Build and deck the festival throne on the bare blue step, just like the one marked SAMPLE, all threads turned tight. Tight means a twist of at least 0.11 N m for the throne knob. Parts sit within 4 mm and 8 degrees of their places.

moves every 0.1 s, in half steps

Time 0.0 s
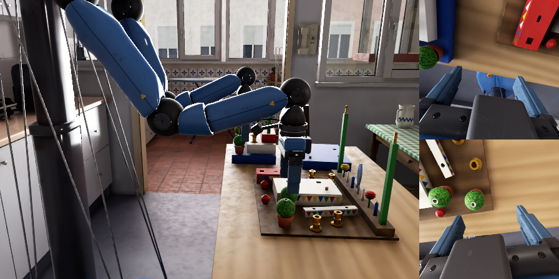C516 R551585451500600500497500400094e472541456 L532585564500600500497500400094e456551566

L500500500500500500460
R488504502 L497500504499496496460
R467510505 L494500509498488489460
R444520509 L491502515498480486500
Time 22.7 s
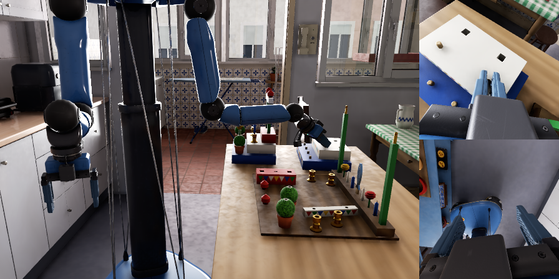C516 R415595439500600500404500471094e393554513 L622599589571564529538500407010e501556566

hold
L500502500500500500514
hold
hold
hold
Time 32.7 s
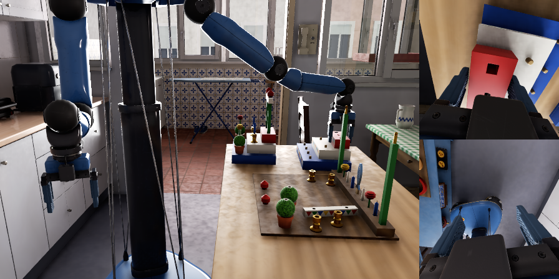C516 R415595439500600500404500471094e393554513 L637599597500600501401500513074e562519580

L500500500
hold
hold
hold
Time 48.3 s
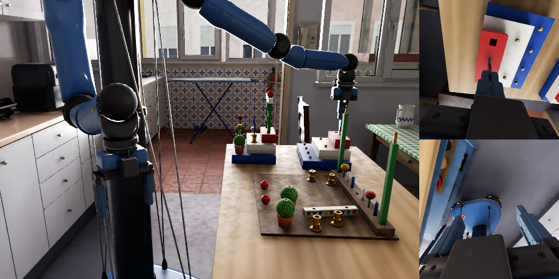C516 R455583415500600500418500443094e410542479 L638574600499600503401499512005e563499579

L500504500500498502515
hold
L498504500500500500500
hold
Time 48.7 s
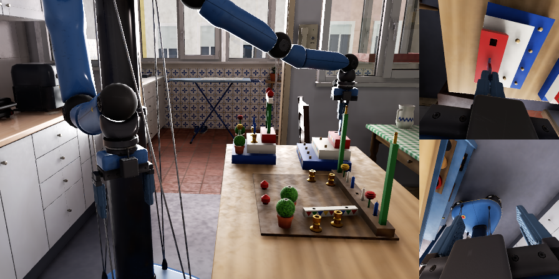C516 R455584415500600500418500443094e410542479 L638575600499600503401499512013e563498579

hold
hold
hold
hold
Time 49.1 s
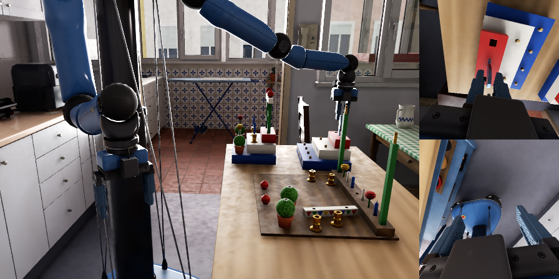C516 R455583415500600500418500443094e410542479 L638575600499600503401499512020e563498579

hold
hold
hold
hold
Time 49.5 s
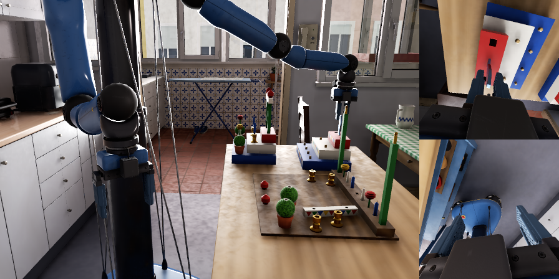C516 R455583415500600500418500443094e410542479 L638575600499600503401499512020e563498579

hold
hold
hold
L500474500
L500448498500498500500
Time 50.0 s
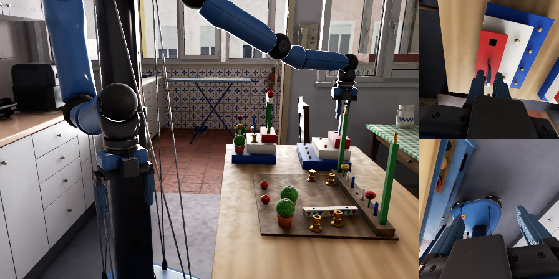C516 R455583415500600500418500443094e410542479 L638572600499600503401499512020e562500579

L501442494500490500500
L501446492498480500514
L507448485496472501500
L510450477494466501500
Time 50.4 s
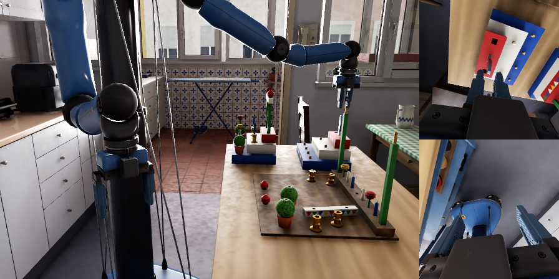C516 R455583415500600500418500443094e410542479 L639560598499600501400499498020e562500578

L513454468494464499500
L515460460494464499500
L514464454494466497500
L512468451494466497500
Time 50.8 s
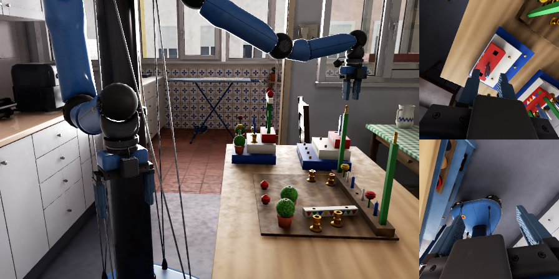C516 R455583415500600500418500443094e410542479 L642552591500600497404499473034e564499575

L508474449494466497500
L507476446495466495500
L501480445495464495500
L497482445495464493500
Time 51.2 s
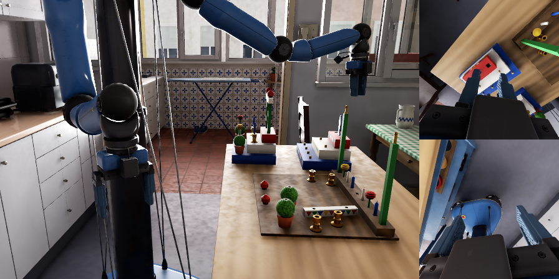C516 R455583415500600500418500443094e410542479 L644545578506600493416501446034e563502570

L493486446495466491500
L488488447494468489500
L484492451494468487500
L479494454494468487500
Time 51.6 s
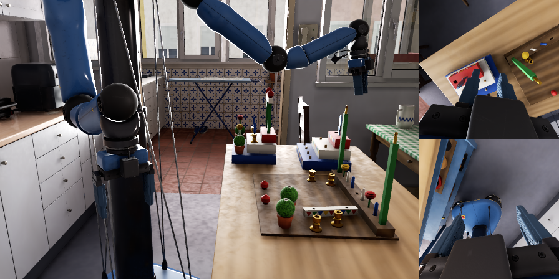C516 R455584415500600500418500443094e410542479 L641543566516598492433505426034e557511564

L475496455494468487500
L472496459492470485500
L470498463490470484500
L467500466490470484500
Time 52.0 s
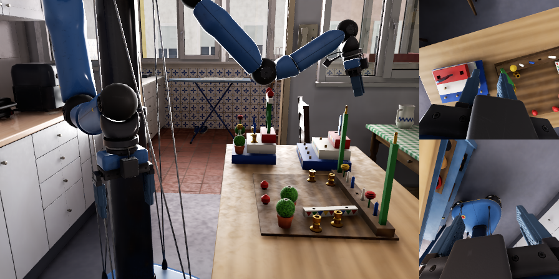C516 R455584415500600500418500443094e410542479 L635542557529595492454507412034e547522560

L462502470492470487500
L456502472491468492500
L453506476491468503500
L455512480494470513500
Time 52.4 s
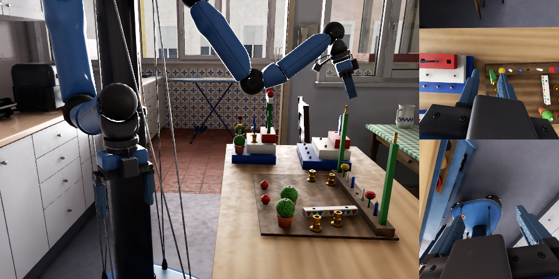C516 R455583415500600500418500443094e410542479 L626543550536593495477503403034e536530556

L458514485497474520500
L465518490500480522500
L483522495501486516500
L496524497500494510500
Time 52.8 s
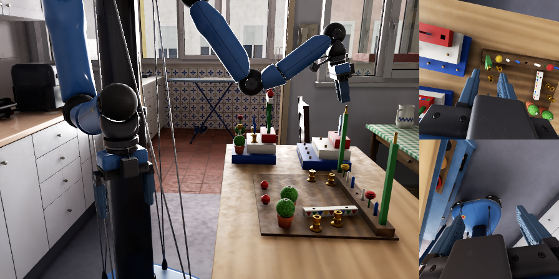C516 R455584415500600500418500443094e410542479 L619547548524597499493500400034e536530554

L500516500499498504500
hold
hold
hold
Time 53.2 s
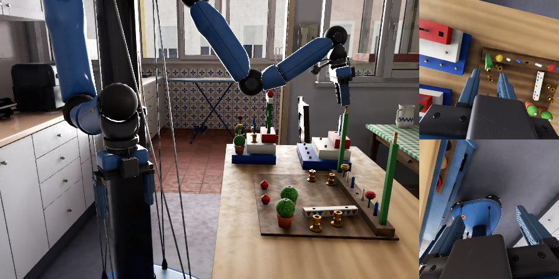C516 R455583415500600500418500443094e410542479 L619549548522598499494500400034e536530554

L506524501
L512548500
L514556500
L514552500
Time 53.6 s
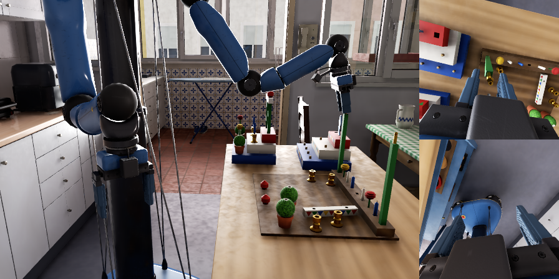C516 R455584415500600500418500443094e410542479 L621557548522598499494500400034e535531554

L508538501
L504520501
L500506500
hold
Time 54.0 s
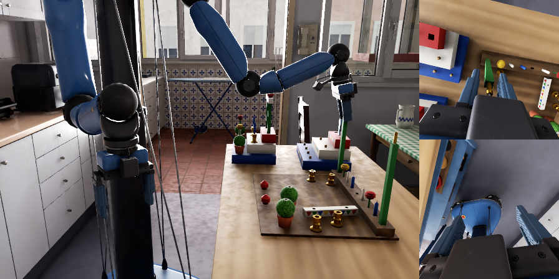C516 R455583415500600500418500443094e410542479 L622563548522598499494500400034e534531555

L500500500500500500466
hold
hold
hold
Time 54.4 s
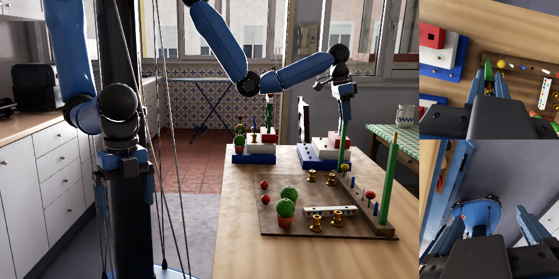C516 R455583415500600500418500443094e410542479 L622563548522598499494500400014e534531555

hold
hold
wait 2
L498474500
L500450500
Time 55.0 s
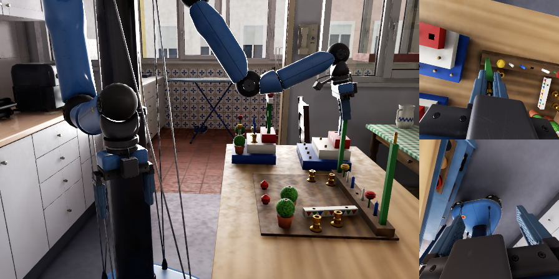C516 R455584415500600500418500443094e410542479 L622561548522598499494500400013e534531555

L507436507501500494500
L515432519502502486500
L532434540503502480500
L546436562504502476500
